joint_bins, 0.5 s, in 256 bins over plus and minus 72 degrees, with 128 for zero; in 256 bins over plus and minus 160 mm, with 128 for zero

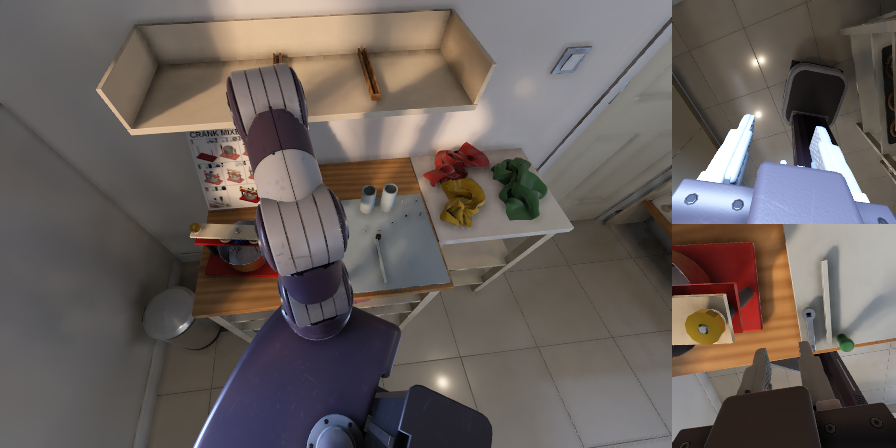R joints 49 6 49 117 3 8 8, 218 -367 188, 0 1 -100, -87 -50 -1, 31. L joints 17 -15 39 129 0 27 -17, 260 249 293, 0 0 -100, 0 -100 0, 60. Torso joints 834. Base. Head -67 58. Camera -32 -64 895, 21 -49 -85, -92 -40 0

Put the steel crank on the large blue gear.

146 145 153 106 125 107 109 85 128 131 123 131 128 128 128 163 126 128 128 128 128 128
